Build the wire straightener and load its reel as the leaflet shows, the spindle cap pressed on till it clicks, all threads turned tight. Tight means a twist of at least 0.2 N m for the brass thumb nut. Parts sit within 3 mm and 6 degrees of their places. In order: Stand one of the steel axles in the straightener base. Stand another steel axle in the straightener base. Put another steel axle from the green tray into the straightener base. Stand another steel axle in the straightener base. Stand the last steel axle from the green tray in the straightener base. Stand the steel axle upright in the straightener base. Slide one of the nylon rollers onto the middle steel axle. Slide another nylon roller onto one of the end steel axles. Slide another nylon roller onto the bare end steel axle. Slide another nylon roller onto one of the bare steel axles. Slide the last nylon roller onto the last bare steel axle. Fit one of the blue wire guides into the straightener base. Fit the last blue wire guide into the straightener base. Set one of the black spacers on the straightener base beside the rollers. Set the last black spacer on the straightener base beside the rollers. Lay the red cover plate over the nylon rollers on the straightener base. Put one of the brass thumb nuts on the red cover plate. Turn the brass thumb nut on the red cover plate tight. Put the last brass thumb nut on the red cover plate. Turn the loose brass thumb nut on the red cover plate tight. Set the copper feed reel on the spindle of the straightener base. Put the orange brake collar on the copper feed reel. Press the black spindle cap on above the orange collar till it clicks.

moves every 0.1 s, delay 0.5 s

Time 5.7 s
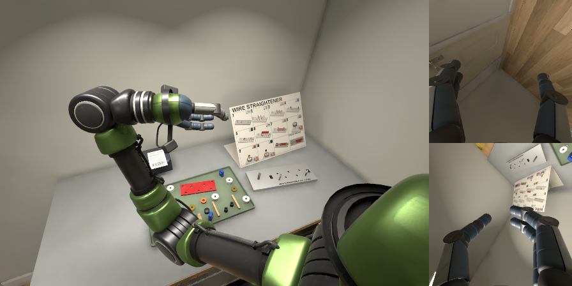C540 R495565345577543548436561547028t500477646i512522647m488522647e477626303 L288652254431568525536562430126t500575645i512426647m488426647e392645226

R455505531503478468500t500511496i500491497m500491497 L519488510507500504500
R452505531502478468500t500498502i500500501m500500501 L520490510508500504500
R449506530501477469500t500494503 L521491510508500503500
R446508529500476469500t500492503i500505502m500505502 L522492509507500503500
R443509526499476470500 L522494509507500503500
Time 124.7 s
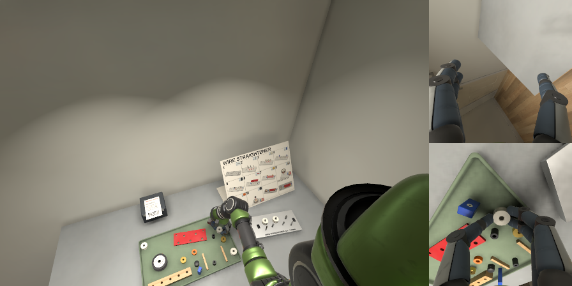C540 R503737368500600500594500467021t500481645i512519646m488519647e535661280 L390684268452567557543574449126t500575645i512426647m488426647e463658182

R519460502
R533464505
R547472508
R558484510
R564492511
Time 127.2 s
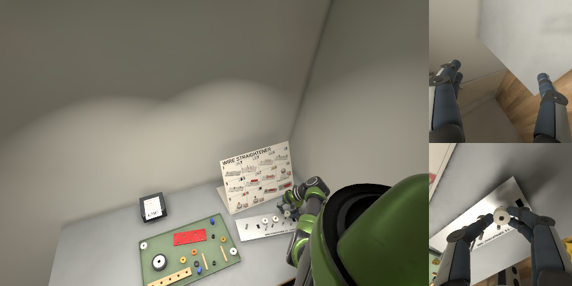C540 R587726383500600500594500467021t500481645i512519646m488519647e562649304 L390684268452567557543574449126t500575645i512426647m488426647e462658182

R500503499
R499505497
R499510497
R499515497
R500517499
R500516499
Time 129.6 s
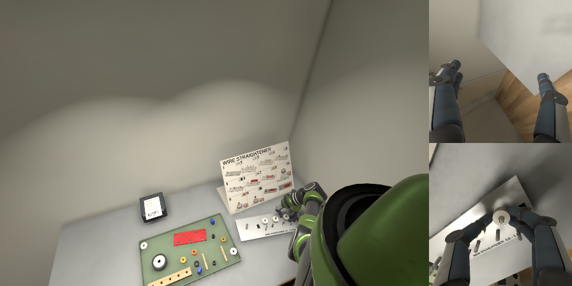C540 R588734382500600500594500467028t500477646i512523647m488522647e564647306 L390684268452567557543574449126t500575645i512426647m488426647e462658182

R500467499
R499463497500501500500t500496500i500504500m500504500
R494464488500508500500
R488471477500515500500i500503500
R481481465500523500500
R477490457500528500500
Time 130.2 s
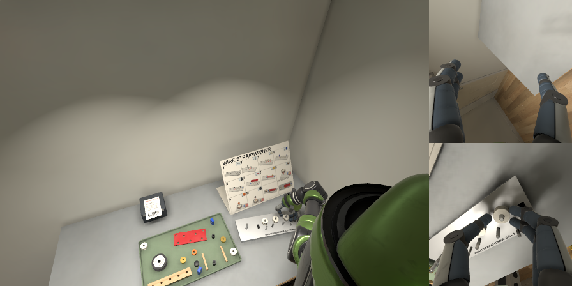C540 R588731382500600500594500467030t500476646i512523647m488523647e563648305 L390684268452567557543574449126t500575645i512426647m488426647e462658182

R475496453500532500500
R475499453500532501500
R478503459500528501500
R483506467500522500500
R489506480500514500500
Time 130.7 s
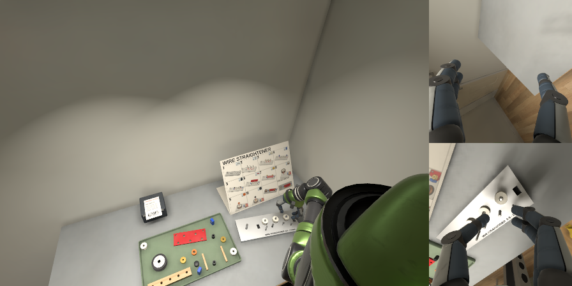C540 R585718377500600500589500454038t500472646i512527647m488527647e557655294 L390684268452567557543574449126t500575645i512426647m488426647e462658182

R495504490
hold
hold
hold
hold
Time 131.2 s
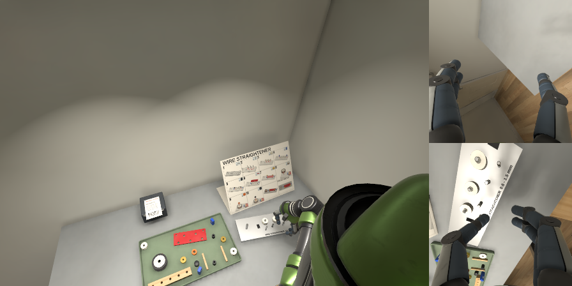C540 R575719359500600500561500421038t500472646i512527647m488527647e542663269 L390684268452567557543574449126t500575645i512426647m488426647e463658183

B500504503
B501516513
B502532526
B503546537
B503553543
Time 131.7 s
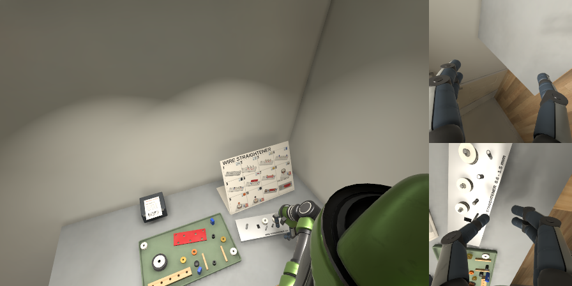C540 R574720358500600500558500418038t500472646i512527647m488527647e542663268 L390684268452567557543574449126t500575645i512426647m488426647e462658182

B503554543
B503546537
B502532526
B501514512
R508504502
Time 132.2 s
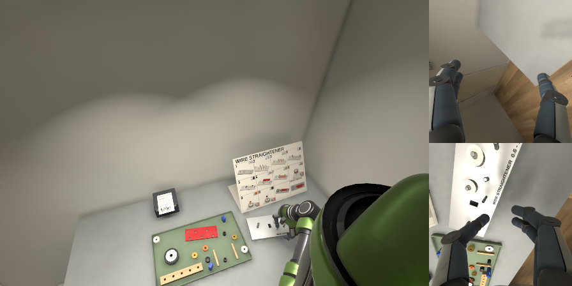C540 R572720357499600500558500419038t500472646i512527647m488527647e535663266 L388684267452567556543574449126t500575645i512426647m488426647e458658180

hold
hold
hold
hold
hold
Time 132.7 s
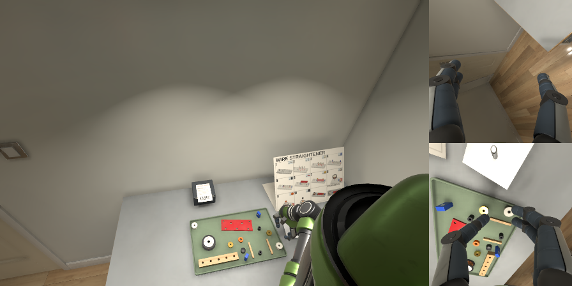C539 R577719358501600500558500419038t500472646i512527647m488527647e546663270 L392685269453567557544574449126t500575645i512426647m488426647e466658184

hold
hold
hold
hold
hold
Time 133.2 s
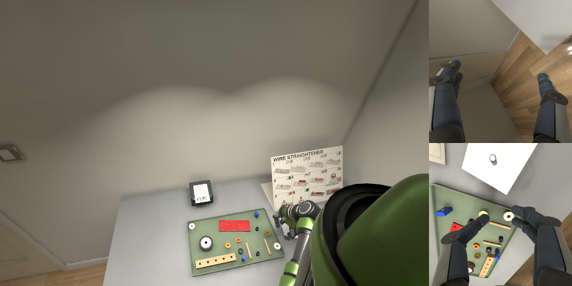C540 R574719357500600500558500419038t500472646i512527647m488527647e542663268 L390684268452567557544574449126t500575645i512426647m488426647e463658183

hold
R497503495500507500500
R496508492500515500500
R494514488500523500500
R493516486500527500500
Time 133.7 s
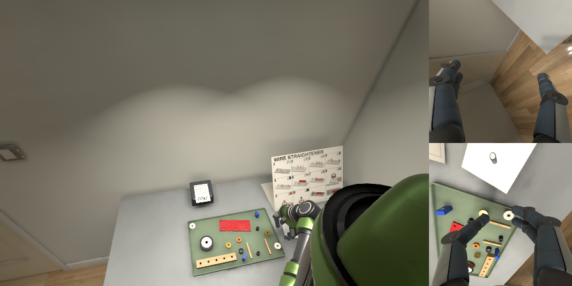C540 R574720357500600500558500419038t500472646i512527647m488527647e541663268 L390684268452567557543574449126t500575645i512426647m488426647e462658182

R492518484501530500500
R492518484501531499500
R493516485501528499500
R494513488501523499500
R497508492500515500500
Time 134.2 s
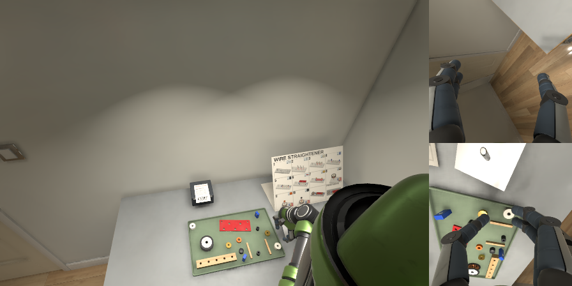C540 R573722356500600500547500412038t500472646i512527647m488527647e540663265 L390684268452567557543574449126t500575645i512426647m488426647e462658183

R498504496
hold
hold
hold
hold
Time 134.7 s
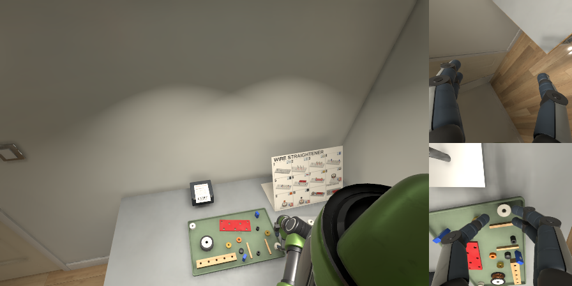C540 R570729350500600500505500400038t500472646i512527647m488527647e534663254 L390684268452567557543574449126t500575645i512426647m488426647e463658183

R500503498
R501508498
R501513498
R501516499
R500516499
R500514499
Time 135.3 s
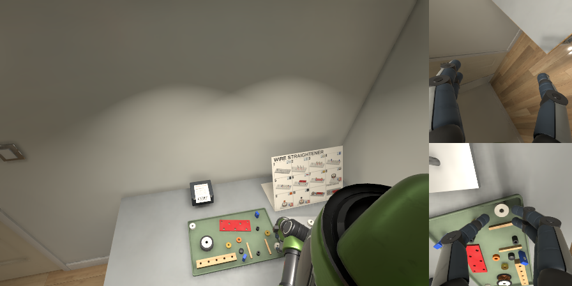C540 R570730349500600500501500400038t500472646i512527647m488527647e534663254 L390684268452567557543574449126t500575645i512426647m488426647e463658183

hold
hold
hold
Rt500505500i500496500m500495500
Ri500495500m500494500
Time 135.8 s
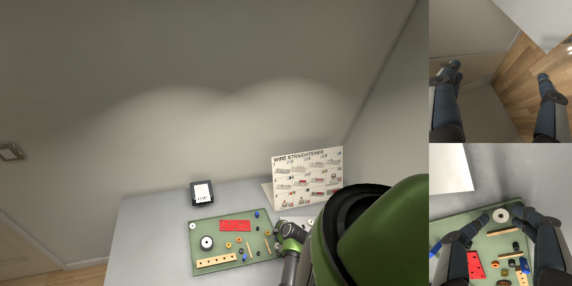C540 R570737349500600500501500400038t500472646i512527647m488527647e534663255 L390684268452567557543574449126t500575645i512426647m488426647e462658183

Rt500505500i500495500m500494500
Rt500505500i500495500m500494500
Rt500505500i500495500m500494500
Rt500505500i500495500m500494500
Rt500502499i500499499m500498499
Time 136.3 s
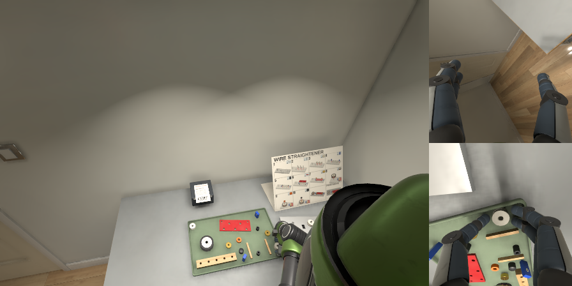C540 R570737349500600500501500400031t500475646i512524647m488523647e535663255 L390684268452567557543574449126t500575645i512426647m488426647e463658183

Rt500505498i500497499m500496498
Rt500508497i500495498m500494497
Rt500510497i500493498m500492498
Rt500509497m500493498
Rm500492498
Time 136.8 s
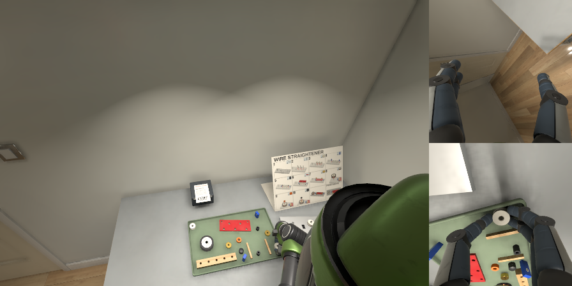C540 R570737349500600500501500400023t500479646i512520647m488519648e535663255 L390684268452567557543574449126t500575645i512426647m488426647e463658183

hold
Rm500492497
hold
hold
R501489500
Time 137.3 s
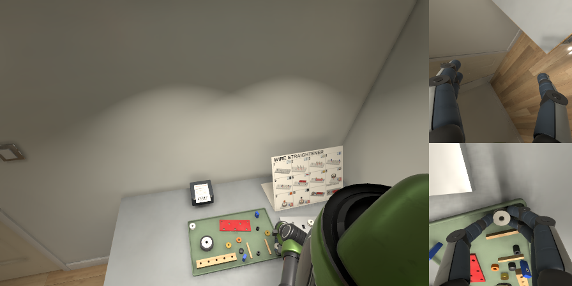C540 R570738349500600500501500400021t500481645i512519647m488519647e535663255 L390684268452567557543574449126t500575645i512426647m488426647e462658183

R502478500
R507466502
R514462504
R527464509
R539471513
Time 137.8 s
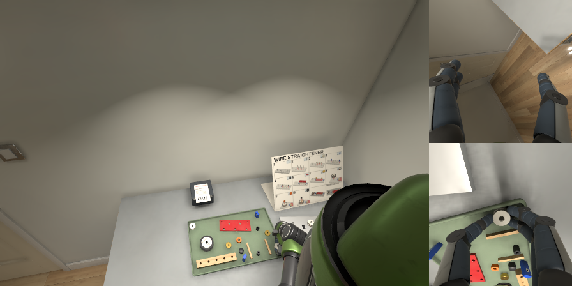C540 R570737349500600500501500400021t500481645i512519647m488519647e535663255 L390684268452567557543574449126t500575645i512426647m488426647e462658183

R550481518
R556490519500501500500
R560496521
R561498521
R561499521
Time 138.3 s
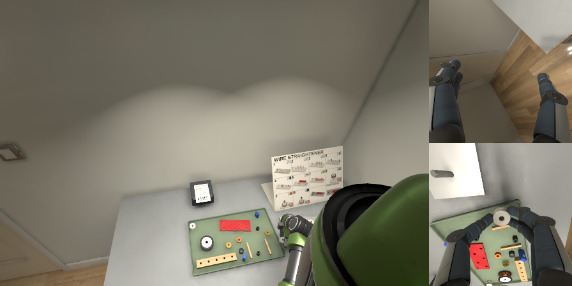C540 R578723352500600500501500400021t500481645i512519647m488519647e536663258 L390684268452567557543574449126t500575645i512426647m488426647e463658183

R560499520
R558501520
R555503518
R544509515
R532513510
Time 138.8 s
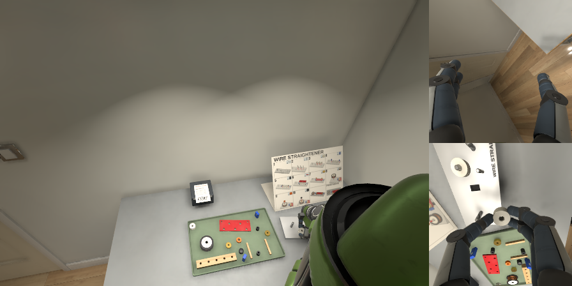C540 R601721360500600500500500400021t500481645i512519647m488518647e548662275 L390684268452567557543574449126t500575645i512426647m488426647e462658183

R517512505
hold
R502501499
hold
R500499499
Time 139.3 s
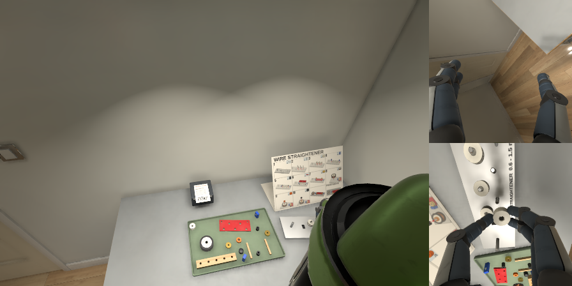C540 R622724367499600500500500400021t500481645i512519647m488518647e563656288 L390684268452567557543574449126t500575645i512426647m488426647e462658182

hold
R500500500
R500501500
R500503500
R498505500
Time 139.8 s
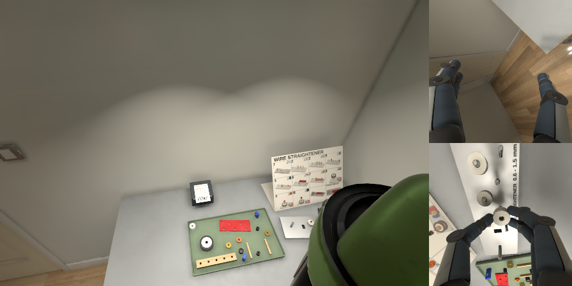C540 R625726368500600500500500400021t500481645i512519647m488518647e565655289 L390684268452567557543574449126t500575645i512426647m488426647e462658183

R497509499
R498514499
R499517499
R500517499
R499513499
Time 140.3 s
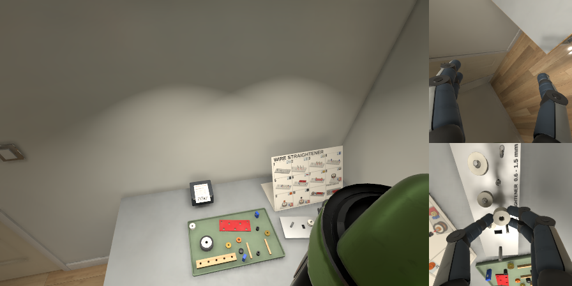C540 R625727368500600500500500400021t500481645i512519647m488518647e565654290 L390684268452567557543574449126t500575645i512426647m488426647e462658182

R499507498
hold
hold
hold
R500500499t500504499i500497499m500496499
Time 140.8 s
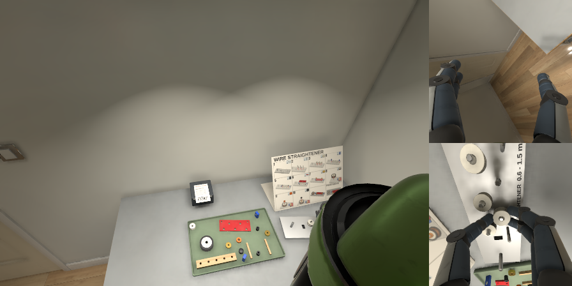C540 R624734368500600500500500400021t500481645i512519646m488519647e566654291 L390684268452567557543574449126t500575645i512426647m488426647e462658182

Rt500501500i500500501m500500501
Rt500499500i500502500m500502500
Rt500497500i500503500m500503500
Rt500497500i500503500
Rm500502500
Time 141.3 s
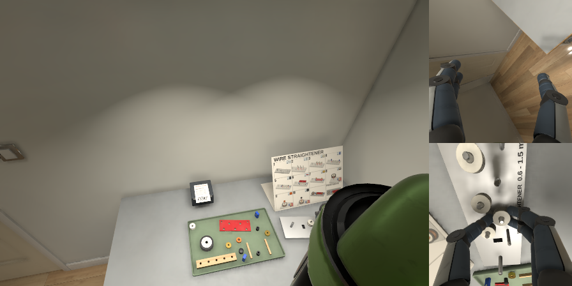C540 R624734368500600500500500400021t500480645i512519646m488518646e566654291 L390684268452567557543574449126t500575645i512426647m488426647e462658183

Ri500501500m500502500
Ri500501500m500502500
R499492499
R499480499
R491469499500499500500t500499500i500501500m500502500
R477464499500497500500t500498500
R459469500500495500500i500501500
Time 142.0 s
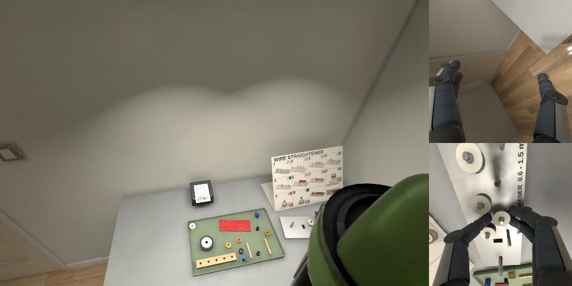C540 R624734368500600500500500400028t500477645i512522647m488522647e567653291 L390684268452567557543574449126t500575645i512426647m488426647e462658182

R443480500500492500500i500501500
R433491501500491500500
R429497501500491500500
R428499501500491500500
R427500501500490501500
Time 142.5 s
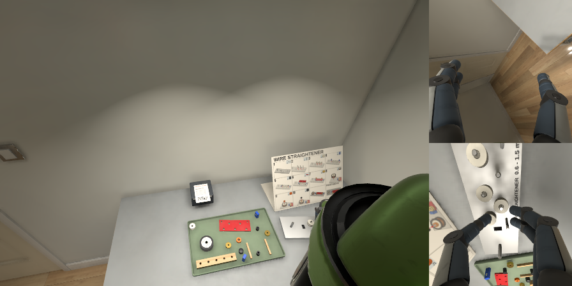C540 R618724368500600500503500400032t500475646i512523647m488524647e561656287 L390684268452567557543574449126t500575645i512426647m488426647e462658182

R427500500500490501500
R427500500500490501500
R427499500500491501500
R427499501500491501500
R427499501500490501500
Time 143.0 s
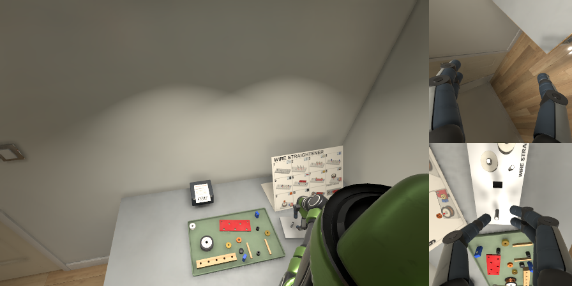C540 R593722369501600500514500401033t500475646i512524647m488524647e550660280 L390684268452567557543574449126t500575645i512426647m488426647e462658182

R428500501500490500500
R428500501500490501500
R428500500500491501500
R427499501501491501500
R427499501501491501500
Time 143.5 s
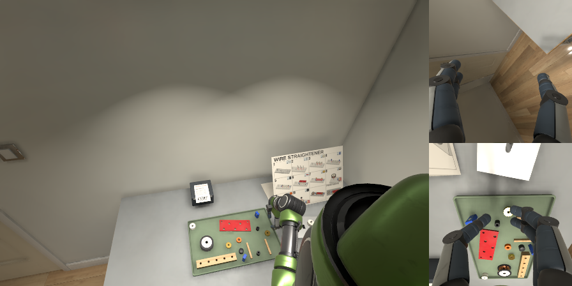C540 R559722370501600500529500404033t500475646i512524647m488524647e540663271 L390684268452567557543574449126t500575645i512426647m488426647e462658183

R427499501500490501500
R428499501500490501500
R428499501500490501500
R428500500500490501500
R427499501500490501500
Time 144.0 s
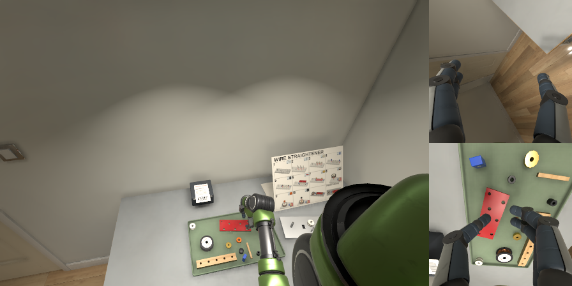C540 R529722371501600500542500409033t500475646i512524647m488524647e538663269 L390684268452567557543574449126t500575645i512426647m488426647e463658183

R427499501500491501500
R429501501501491500500
R431505500501491500500
R443513500500492501500
R460522499500495501500
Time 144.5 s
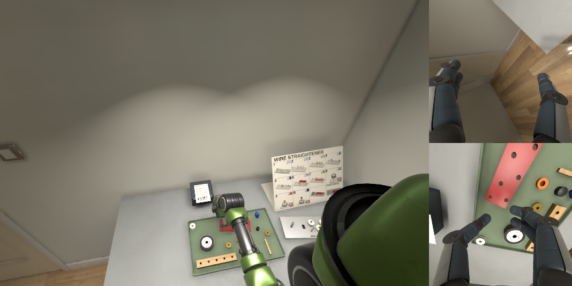C540 R499722372501600500555499416033t500475646i512524647m488524647e534662275 L390684268452567557543574449126t500575645i512426647m488426647e463658182

R479523500500497501500
R491516499
hold
R500501499
hold
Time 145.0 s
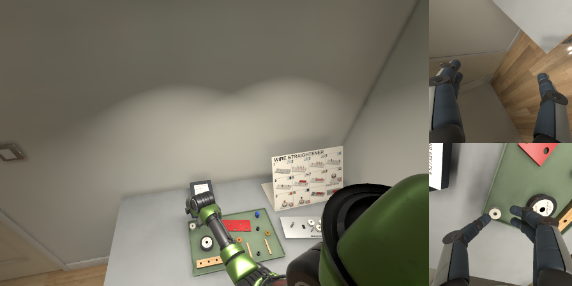C540 R473726373501600500564499423033t500475646i512524647m488524647e526659284 L390684268452567557544574449126t500575645i512426647m488426647e463658182

hold
R501503499
R501506499
R501511499
R500514499
R500515499
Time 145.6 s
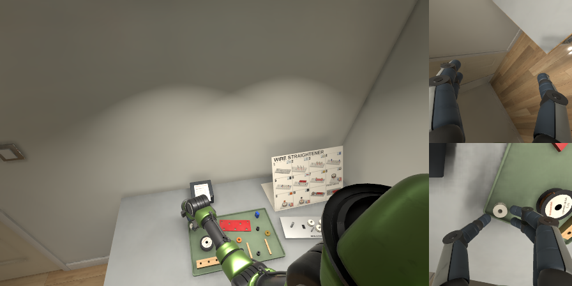C540 R470730373500600500565500424033t500475646i512524647m488524647e524659286 L390684268452567557543574449126t500575645i512426647m488426647e463658182

R500513500
hold
hold
R501502499
Rt500502501i500495500m500495500
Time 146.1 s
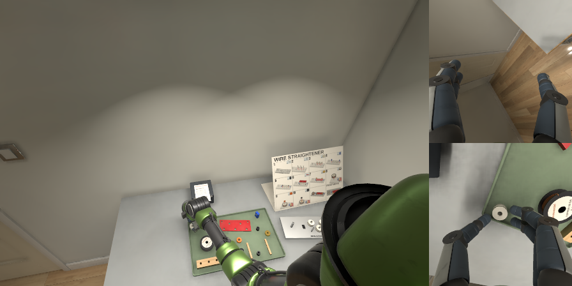C540 R470734373500600500565500424033t500475646i512524647m488524647e524659286 L390684268452567557543574449126t500575645i512426647m488426647e463658182

Rt500503501
Rt500504501i500495500m500495500
Rt500505500i500494500m500495500
Rt500501500i500494500m500499500
Rt500503499i500498499m500497499
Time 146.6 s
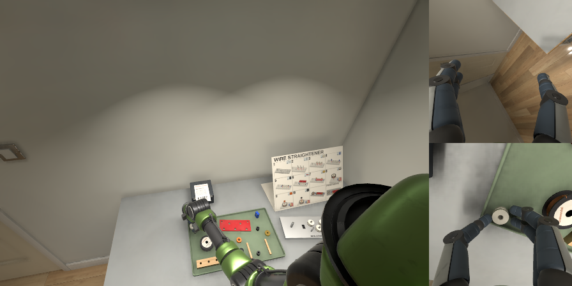C540 R470736373500600500565500424030t500477645i512524647m488524647e523658287 L390684268452567557543574449126t500575645i512426647m488426647e463658183

Rt500507497i500497498m500495498
Rt500510497i500496498m500494498
Rt500508497m500495498
hold
Ri500495498m500494498
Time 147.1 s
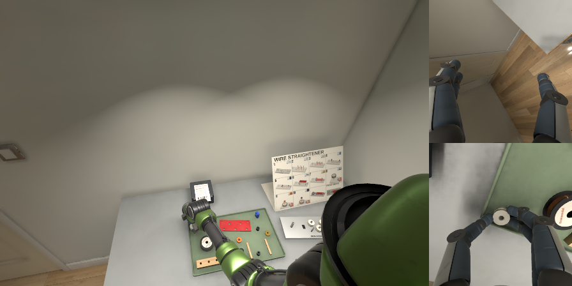C540 R470737373500600500565500424023t500479646i512518647m488520647e524658287 L390684268452567557543574449126t500575645i512426647m488426647e463658182

Rt500506498
Ri500494498m500493498
hold
Rt500507498
R501493499
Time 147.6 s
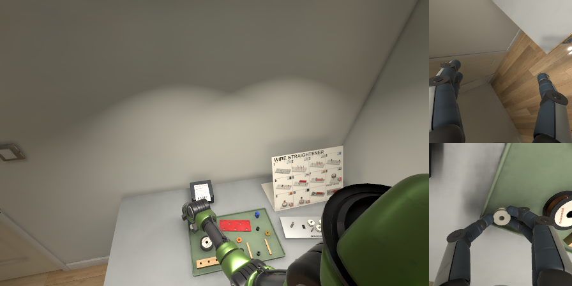C540 R470737373500600500565500424021t500481645i512519647m488520647e523658287 L390684268452567557543574449126t500575645i512426647m488426647e463658182

R502480499
R508467499500501500500
R517459499500502500500i500493498m500492498
R532461498500504500500
R549470498500506500500t500508498
R561482498500508500500t500509497
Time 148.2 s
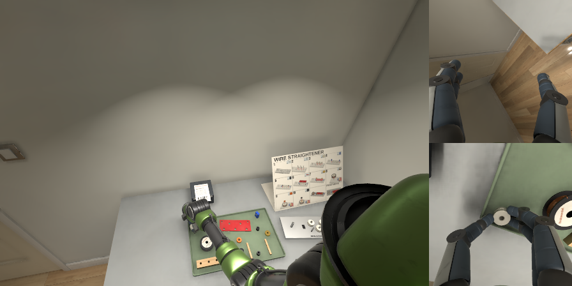C540 R471736373500600500565500424021t500481645i512519646m488520647e524659286 L390684268452567557543574449126t500575645i512426647m488426647e463658182

R569491498500508500500
R572497497500509500500
R574499497500509500500
R574500497500509499500
R574499497500509499500
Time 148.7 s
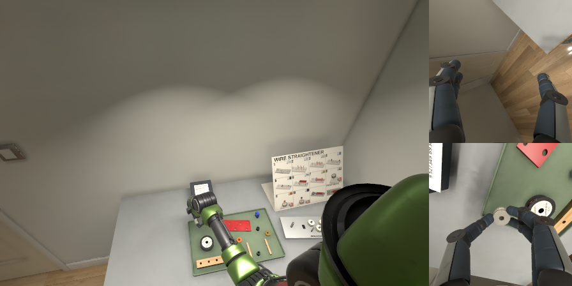C540 R479723373500600501562500422021t500481645i512518646m488520647e529661281 L390684268452567557543574449126t500575645i512426647m488426647e463658182

R573499497500508499500
R573500497500509499500
R573499498500509499500
R574499497500509499500
R574499497500509500500
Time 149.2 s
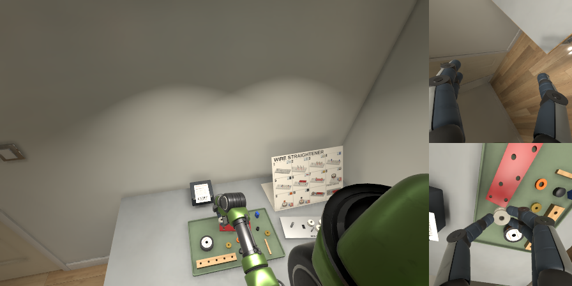C540 R512721372499600501551501414021t500481645i512518646m488520647e537663271 L390684268452567557543574449126t500575645i512426647m488426647e463658182

R574499497500509499500
R573500497500509499500
R573499498500508499500
R573499497499508499500
R574499497500509499500
